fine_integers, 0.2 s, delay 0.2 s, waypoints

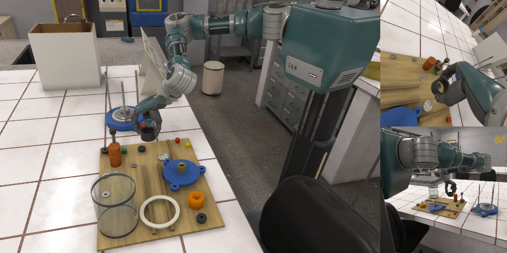R 529 -187 139, 0 -1 -100, 68 -73 1, 42, tips 15 17 124, 24 73 126, 6 75 125, -10 42 56, -22 41 51. Base. Camera 785 511 644, -43 -72 -55, -87 49 4
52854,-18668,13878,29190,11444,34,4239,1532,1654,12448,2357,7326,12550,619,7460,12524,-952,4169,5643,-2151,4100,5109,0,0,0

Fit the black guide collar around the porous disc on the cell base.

52571,-25105,21031,29769,9884,-39,2834,1615,3017,12250,2285,6781,12454,614,6710,12329,-961,4187,5623,-2116,4104,5090,1,32,-5
